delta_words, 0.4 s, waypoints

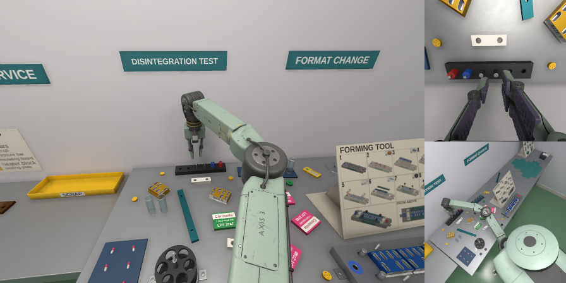R -73 417 642, -1 99 12, -100 0 -9, 24. Base. Camera 541, 0 49 87, 100 0 0

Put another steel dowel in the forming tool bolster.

R left 2 down 24 away 17 tipaway 0 B500500500
